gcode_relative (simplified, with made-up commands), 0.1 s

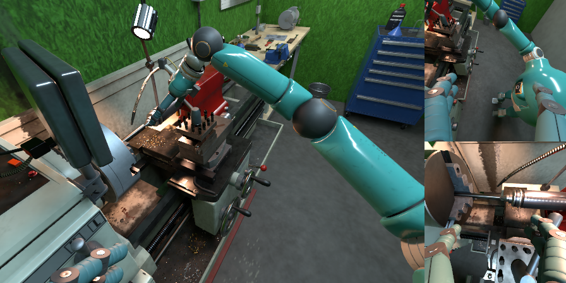R 733 -304 1198, 57 13 -81, 17 -99 -5, 117, tips 0 -69 146, 12 69 147, -12 60 149. L 393 78 1325, -17 -75 -64, -98 4 21, 126, tips 0 75 145, 12 -74 147, -12 -74 147. Camera 340 88 1522, 39 -65 -65, -87 -49 -3

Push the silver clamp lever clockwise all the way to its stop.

T1 G91 G1 X-3.6 Y-10.9 Z1.3 A0.5 B0.7 C-2.5 S122.8
T1 M100 (middle) 0.0 2.0 -0.8
